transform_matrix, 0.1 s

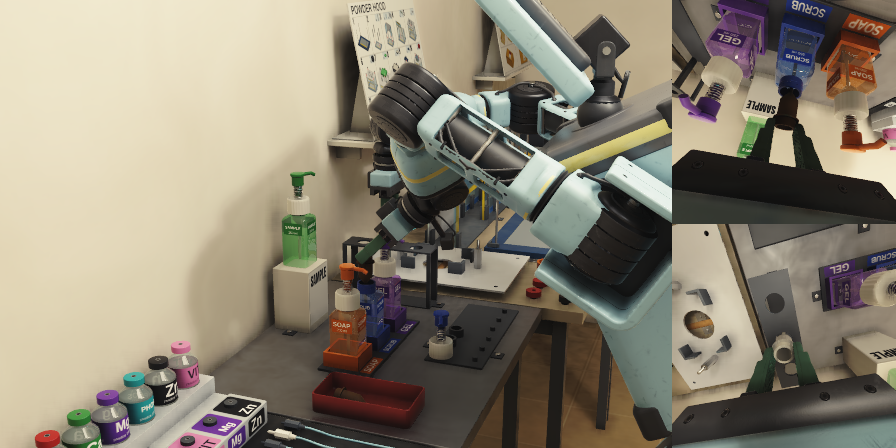R 573 -300 954, -1 0 -100, 1 100 0, 26. L 528 -52 967, 71 -1 -70, 0 100 -1, 26. Base. Camera -62 1424 1491, 39 -88 -28, -92 -40 -2
right matrix: -1.000 0.006 -0.006 0.573 0.006 1.000 0.005 -0.300 0.006 0.005 -1.000 0.954; gripper: 0.026
left matrix: -0.700 0.005 0.714 0.528 -0.006 1.000 -0.012 -0.052 -0.714 -0.013 -0.700 0.967; gripper: 0.026
base: 0.000 0.000 0.000

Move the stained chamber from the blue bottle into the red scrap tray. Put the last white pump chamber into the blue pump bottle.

right matrix: -1.000 0.006 -0.007 0.573 0.006 1.000 0.003 -0.300 0.007 0.003 -1.000 0.998; gripper: 0.021
left matrix: -0.701 0.005 0.714 0.528 -0.006 1.000 -0.012 -0.052 -0.714 -0.013 -0.700 1.014; gripper: 0.021
